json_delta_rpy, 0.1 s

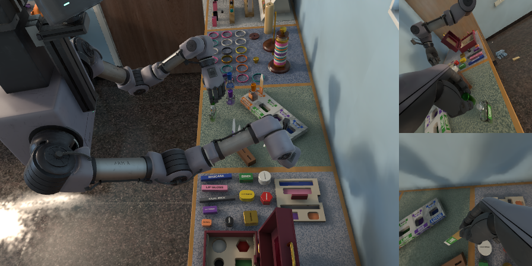R 677 -33 141, -21 72 -66, 78 -28 -55, 0, tips 15 42 124, 21 53 125, 5 53 125, -12 42 56, -28 39 52. L 478 274 139, 2 -8 -100, -16 98 -8, 13, tips 15 -32 124, 22 -60 125, 5 -60 125, -11 -55 122, -30 -56 110. Base. Camera 409 -695 1083, 0 64 -77, 99 -12 -11

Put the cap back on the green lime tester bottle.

{"left": {"grip": 0.00}, "base": {"forward": -0.5, "left": 0.1, "turn_left": 0.1}}
